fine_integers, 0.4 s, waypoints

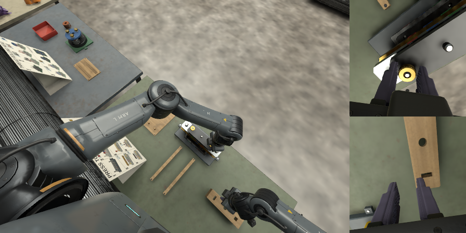R 250 -250 132, 0 0 -100, -99 17 0, 29. L 435 -65 153, 0 1 -100, 82 57 0, 33. Base. Camera 206 31 939, 30 20 -93, 56 -83 0
25031,-24992,13156,20239,-24026,72,2931,43497,-6522,15327,-14547,-27830,-91,3276,0,0,0

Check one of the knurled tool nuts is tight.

25029,-24987,13157,20240,-24025,72,2931,43468,-6507,15325,-9541,-29976,-9,3276,-19,5,-4
